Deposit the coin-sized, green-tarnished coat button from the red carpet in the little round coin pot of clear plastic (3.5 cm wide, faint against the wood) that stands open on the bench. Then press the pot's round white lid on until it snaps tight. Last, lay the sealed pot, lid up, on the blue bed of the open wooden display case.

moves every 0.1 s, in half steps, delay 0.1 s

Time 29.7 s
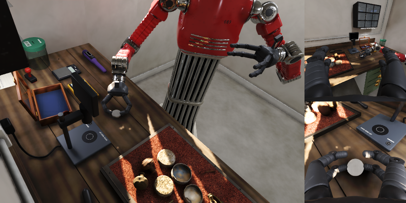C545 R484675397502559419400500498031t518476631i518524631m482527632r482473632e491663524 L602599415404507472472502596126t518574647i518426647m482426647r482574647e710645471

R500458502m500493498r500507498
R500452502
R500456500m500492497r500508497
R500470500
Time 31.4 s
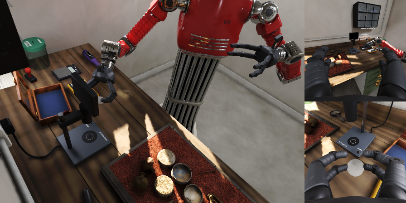C545 R459658400481559421403501524031t518476631i518524631m482526631r482474631e485659518 L602599415404507472472502596126t518574647i518426647m482426647r482574647e710645471

R397498510500534502500m500486494e501500478
R399500510500532500500r500513495e499498476
R399496512500532500500m500485494e495494474
R399498512500534500500
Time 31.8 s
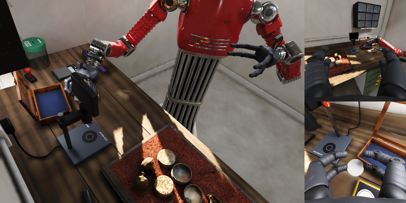C545 R437658402463559428411500546031t518476631i518524631m482526631r482474631e484658513 L602599415404507472472502596126t518574647i518426647m482426647r482574647e710645471

R399498510500534502500r500514495
R402498508500532502500m500485494r500514494e475480475
R412502506500528500500m500484494e454462492
R424510503500522500500r500515494e444450506
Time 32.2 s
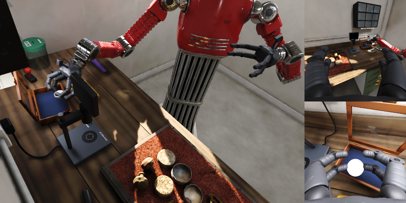C545 R415658404447559439424500565031t518476631i518524631m482526631r482474631e478653509 L602599414404507472472502596126t518574647i518426647m482426647r482574647e710645471

R446514498500512500500e460462504
R472518495500504500500m500484493e484484497
R490512494m500483493r500516494
R496504498
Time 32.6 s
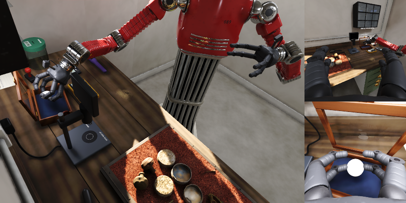C545 R406662403443559443430500571031t518476631i518524631m482526631r482474631e473648509 L602599415404507472472502596126t518574647i518426647m482426647r482574647e710645471

Rr500516493
R500498502m500483493r500517493
hold
Rm500482493
Rr500518493
hold
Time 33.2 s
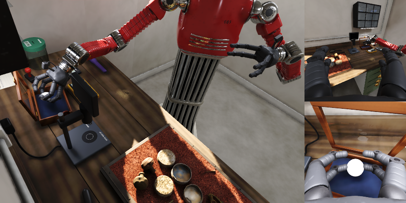C545 R405663403443559443430500571031t518476631i518524631m482525631r482474631e473648509 L602599415404507472472502596126t518574647i518426647m482426647r482574647e710645471

hold
R502516500500504500500m500482492r500519492e479482515
R502534500500506500500e459460528
R502546502m500481492e457454528
R502546502500502500500e463456520
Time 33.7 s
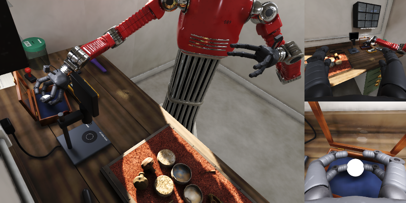C545 R405669403441559445432500573031t518476631i518524631m482525631r482474631e467642513 L602599415404507472472502596126t518574647i518426647m482426647r482574647e710645471

R502536502r500520492e474466511
R500522502e480474505
R500510502e490486504
Rr500520491
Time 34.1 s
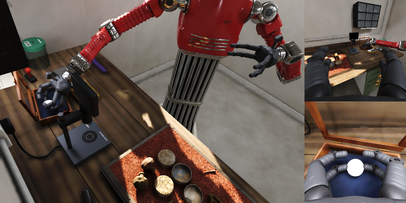C545 R406675403440559445432500573031t518477631i518524631m482525631r482474631e462637515 L602599415404507472472502596126t518574647i518426647m482426647r482574647e710645471

Rm500480491
hold
Rt500497500i500502500m500482492r500518491
Rt500494500i500506500m500486493r500515492
Rt500492500i500508500m500489493r500511493
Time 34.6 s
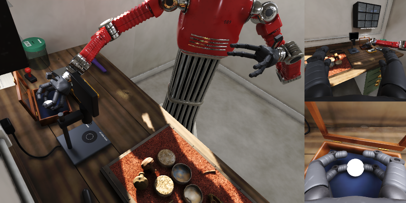C545 R406675403441559445432500573036t518474631i518526631m482526631r482474630e462636515 L602599415404507472472502596126t518574647i518426647m482426647r482574647e710645471

Rm500490494r500510494
Rm500491494r500509495
Rm500492496r500508496
Rm500493496r500507497
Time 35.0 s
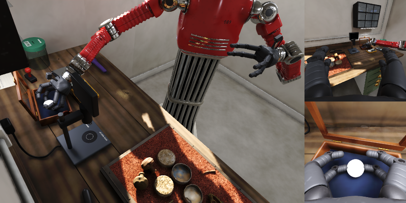C545 R406675403441559445432500573048t518468631i518532631m482526628r482474628e462636515 L602599415404507472472502596126t518574647i518426647m482426647r482574647e710645471

Rm500494497r500505497
Rm500495498r500504498
Rm500496499r500503499
Rm500497500r500503500
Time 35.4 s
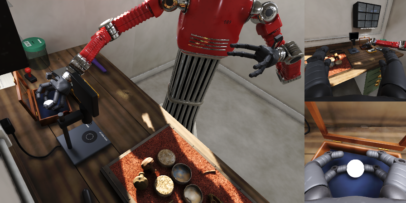C545 R406675403441559445432500573048t518468631i518532631m482526628r482473628e462636515 L602599415404507472472502596126t518574647i518426647m482426647r482574647e710645471

Rm500498500r500502500
Rm500499500r500501500
Rm500500501r500500501
Rm500501501r500499501
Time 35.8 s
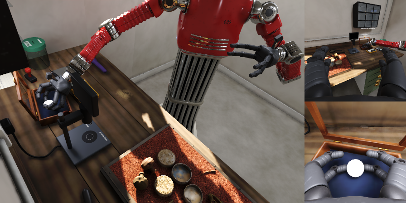C545 R406675403441559445432500573048t518468631i518532631m482527629r482472629e462636515 L602599415404507472472502596126t518574647i518426647m482426647r482574647e710645471

Rm500501501r500499501
Rm500502500r500498501
Rm500502500r500498501
Rm500503501r500497501
hold
Rr500498500
Rm500501500
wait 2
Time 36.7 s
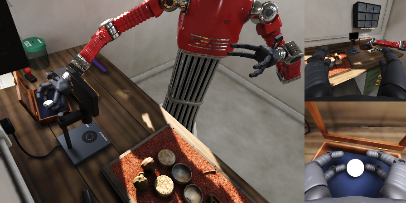C545 R406675403441559445432500573048t518468631i518532631m482531631r482468631e462636515 L602599415404507472472502596126t518574647i518426647m482426647r482574647e710645471

R500478500
R500456500
R502436502
R508428506500498500500
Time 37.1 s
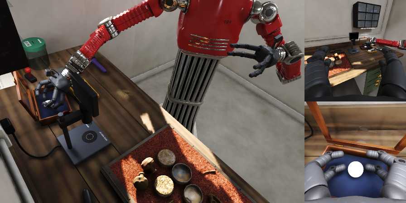C545 R406667403441559445432500573048t518468631i518532631m482532631r482468631e460633515 L602599415404507472472502596126t518574647i518426647m482426647r482574647e710645471

R523426515500492500500
R539428524500488500500
R559436535500484500500e492480554
R570442541498480502500
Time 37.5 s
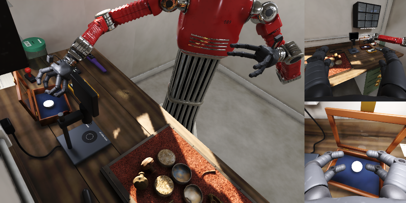C545 R414653408445558440426500567048t518468631i518532631m482532631r482468631e457626524 L602599415404507472472502596126t518574647i518426647m482426647r482574647e710645471

R572450541498480502500
R564454539500482500500
R549464528500486500500
R533476519500490500500
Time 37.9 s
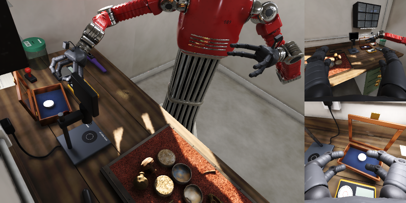C545 R428643415453557433418500557048t518468631i518532631m482532631r482468631e458626535 L602599415404507472472502596126t518574647i518426647m482426647r482574647e710645471

R516488509
hold
hold
hold
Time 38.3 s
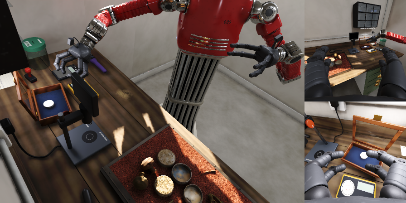C545 R430642416455558432417500555048t518468631i518532631m482532631r482468631e459627536 L602599415404507472472502596126t518574647i518426647m482426647r482574647e710645471

R500498502
hold
hold
hold
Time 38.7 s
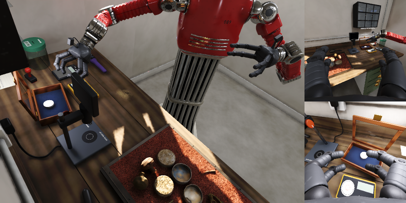C545 R430642416455558432417500555048t518468631i518532631m482532631r482468631e459627536 L602599415404507472472502596126t518574647i518426647m482426647r482574647e710645471

hold
hold
hold
hold
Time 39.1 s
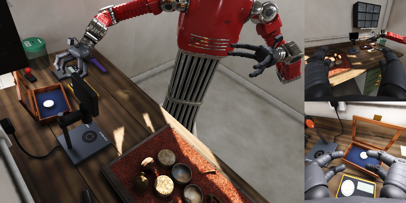C545 R430642416455558432417500556048t518468631i518532631m482532631r482468631e459627536 L602599415404507472472502596126t518574647i518426647m482426647r482574647e710645471

done
